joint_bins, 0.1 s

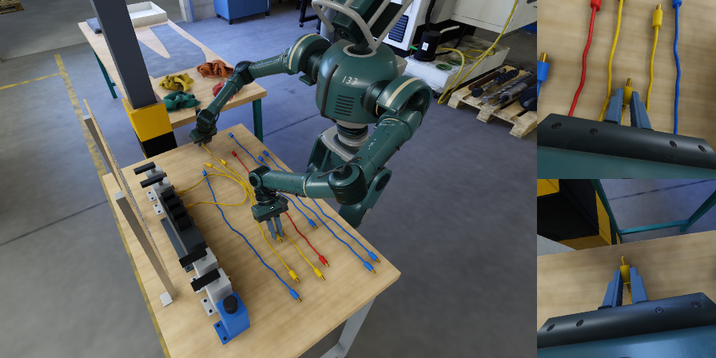R joints 46 59 -64 91 -138 91 -63, 454 -461 20, 4 -49 -87, -100 -8 1, 14. L joints 78 18 -109 86 -112 95 -21, 456 152 20, 4 50 -87, 100 -8 0, 14. Torso joints 473. Base. Camera 796 648 870, -38 -60 -70, -83 55 -2

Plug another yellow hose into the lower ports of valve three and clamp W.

127 140 130 146 131 130 129 0 134 133 128 146 128 133 132 0 128 128 128 128
